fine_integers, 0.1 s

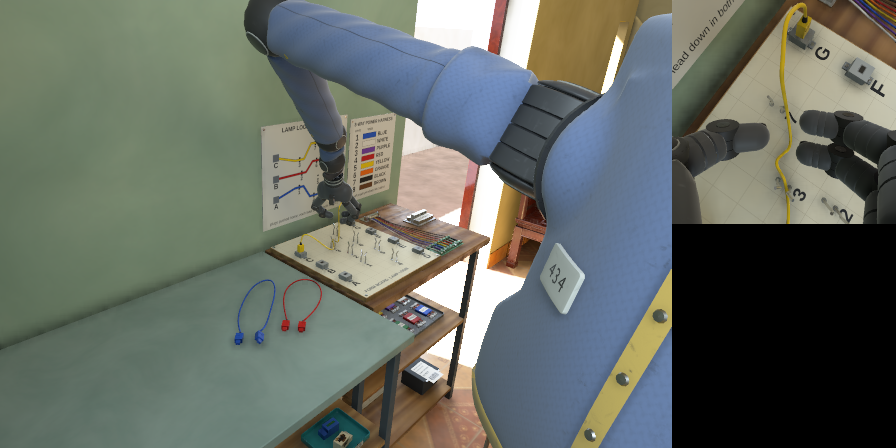R 248 -1120 95, -13 -46 -88, -95 30 -1, 23, tips 0 -24 158, 15 22 160, -15 22 160. Base. Camera 399 287 684, -10 -91 -40, -100 9 5
24798,-112050,9499,15996,-21959,4202,2330,0,-2384,15818,1517,2201,15964,-1517,2192,16002,0,0,0

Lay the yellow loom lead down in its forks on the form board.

24409,-112867,9666,15976,-21373,4607,2354,0,-2313,15872,1517,2164,15983,-1517,2228,16012,5,5,1
